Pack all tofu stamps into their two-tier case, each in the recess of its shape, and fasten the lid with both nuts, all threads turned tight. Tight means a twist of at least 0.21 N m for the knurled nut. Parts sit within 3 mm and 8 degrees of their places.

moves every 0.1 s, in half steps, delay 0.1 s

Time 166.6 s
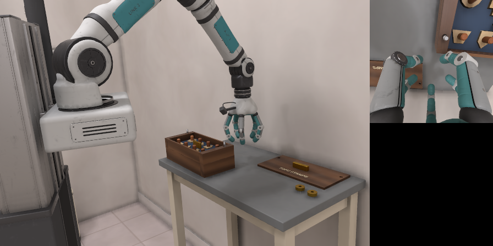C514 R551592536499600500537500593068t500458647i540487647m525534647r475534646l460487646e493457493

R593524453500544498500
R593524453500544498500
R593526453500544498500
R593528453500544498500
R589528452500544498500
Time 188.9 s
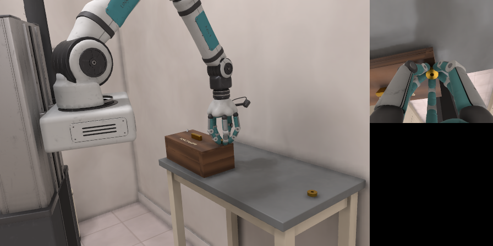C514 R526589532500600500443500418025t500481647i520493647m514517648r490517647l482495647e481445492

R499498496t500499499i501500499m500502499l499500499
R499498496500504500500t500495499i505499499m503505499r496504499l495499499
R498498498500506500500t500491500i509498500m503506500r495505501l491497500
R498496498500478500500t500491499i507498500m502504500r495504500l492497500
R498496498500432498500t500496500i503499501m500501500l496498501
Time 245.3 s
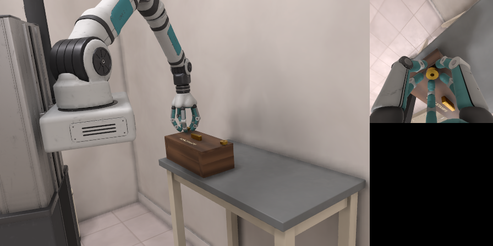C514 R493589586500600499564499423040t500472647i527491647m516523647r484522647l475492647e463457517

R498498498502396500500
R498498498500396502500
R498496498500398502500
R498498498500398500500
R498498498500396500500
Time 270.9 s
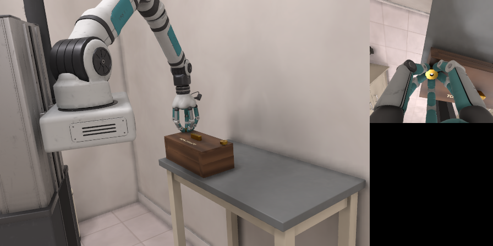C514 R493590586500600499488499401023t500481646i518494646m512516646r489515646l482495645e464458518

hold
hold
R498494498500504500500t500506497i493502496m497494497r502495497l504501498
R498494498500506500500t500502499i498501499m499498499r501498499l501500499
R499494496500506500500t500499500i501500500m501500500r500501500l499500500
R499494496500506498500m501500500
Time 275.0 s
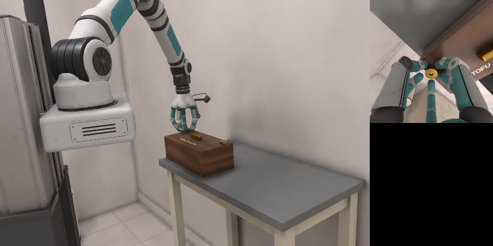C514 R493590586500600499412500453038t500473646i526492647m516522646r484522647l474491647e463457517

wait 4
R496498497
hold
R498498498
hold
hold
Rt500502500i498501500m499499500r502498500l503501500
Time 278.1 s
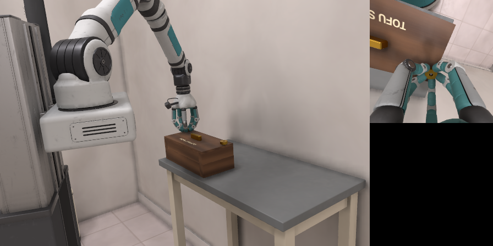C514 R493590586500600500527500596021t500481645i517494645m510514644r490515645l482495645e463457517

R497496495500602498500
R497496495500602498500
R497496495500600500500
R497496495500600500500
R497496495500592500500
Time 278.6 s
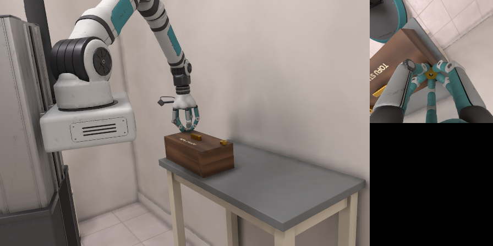C514 R493590586500600499594500535021t500481645i517494645m510514644r490515645l483495645e463457517

R497496495500584500500
R496496497500582500500
R496496497500580500500i477513483r509475483l527504482
R496496497500580498500i477516483m484483485r508474483l528501482
R498496498500576498500i478519483m481485485l528497483
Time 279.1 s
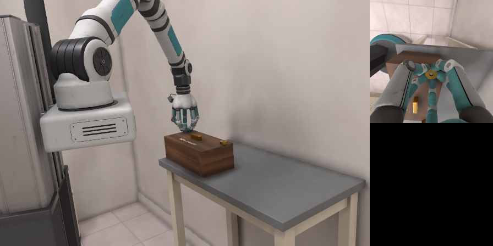C514 R493590586500600499591499458020t500482645i516489645m514511644r491515645l483500645e463458517

R498494498502548500500i479520483l528494483
R498494498502518500500i479521482m478486484
Ri479522482m478487484l528492482
hold
Ri480524482m477487484r508475484l529490482
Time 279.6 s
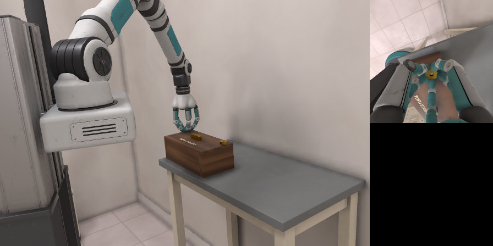C514 R493590586500600500576500435020t500482645i516489645m514511644r491515645l483499645e463457517

hold
R498494500i480525481m476488484l529489482
R498492500
Ri477519481r510477484l530489481
Ri476507485r510479485
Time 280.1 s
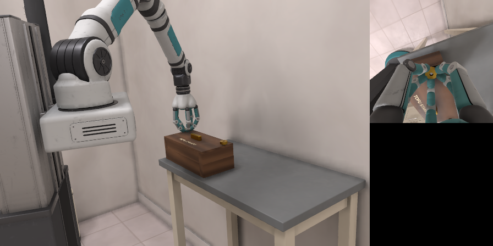C514 R493590586500600500576499435020t500481645i519503644m512513644r489512645l483496645e463457517

Ri477505485r511480485l530492481
R498492500500504500500i476503485r512480485l530494481
R498498498500500500500
Rt500518489i476502485m478487484r512481485
hold
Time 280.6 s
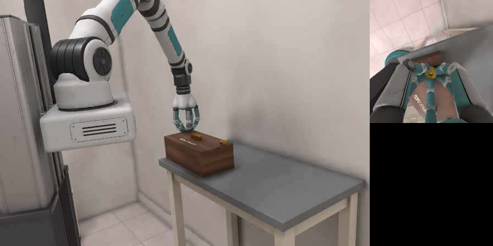C514 R493590586500600499577499436020t500481645i519502644m511513644r489512645l483494645e464457517

Ri475501485r513482486l529496481
R498498498500500500500
Ri475499485m479488485r514482486
hold
Ri474498485m479488485r514483486l530497481
Rt500513493i481500490m485490490r510488491l522500487
Rt500504498i494500498m495497498r503496498l507500497
Rt500499500i500501500m501500500r499500500l500499500
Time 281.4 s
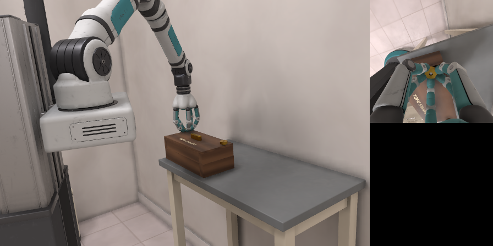C514 R493590586500600499578500437020t500480645i519501645m511514644r489512645l482495646e464458517

Ri501500500m500501500l500499500
Rm500501499r500500499l500499499
Rt500499499i500499499m499501499r500500499l500499499
Rt500497499i503498499m501503499r498502499l498498499
Rt500493500i507494500m503507500r495508500l492496500
Rt500493501i509493501m505509502r494510501l491496501
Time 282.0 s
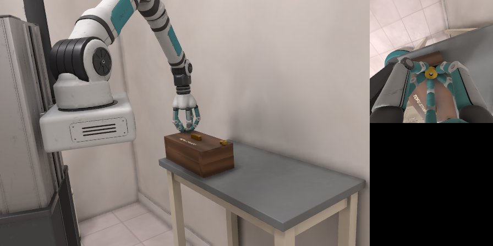C514 R493590586500600499577499436029t500475645i522499644m513517644r486516645l479493645e464458517

Rt500496502i505493502m504506503r496508502l493498502
Rm502503502l497499501
Ri500497501r500501501
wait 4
R498500498500504500500
R498500498500506500500
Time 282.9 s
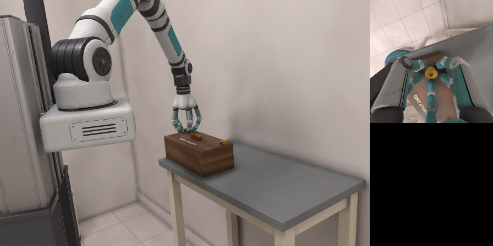C514 R493590586500600499577499436042t500471647i528492646m517523646r483523647l472491646e464458517

hold
Rm501501500
hold
Ri500499501
R498488498
R496470499
R493448493
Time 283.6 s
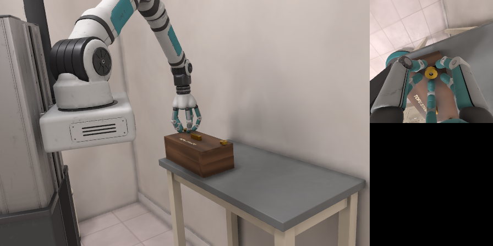C514 R493589586500600499575499434042t500471647i528491647m517524646r483523647l472491646e463456516

R489432482i500501499
R484422468
R477416459
R477424459
R482440466
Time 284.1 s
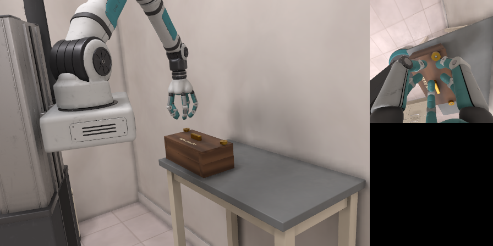C514 R489570579500600500575500434042t500471647i527491646m517524646r483523647l472491646e457442504

R488462477
R494478487
R497490493
R498494498
hold
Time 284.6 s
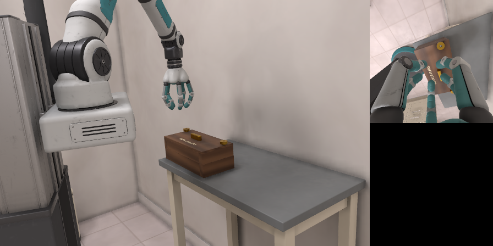C514 R487563575500600499575499434042t500471647i527491646m517524646r483523647l472491646e456438500

hold
hold
hold
hold
hold
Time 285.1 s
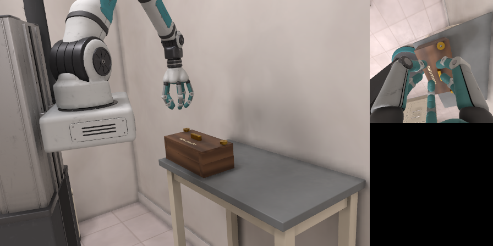C514 R487562575500600499575499434042t500471647i527491646m517524646r483523647l472491646e456438500

hold
hold
hold
hold
hold
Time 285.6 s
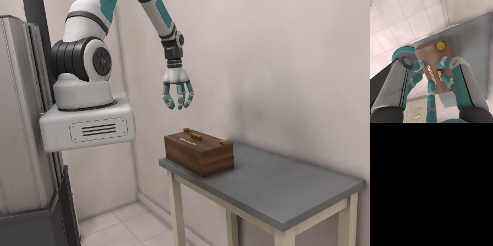C514 R487562575500600499575499434042t500471647i527491646m517524646r483523647l472491646e456438500

done
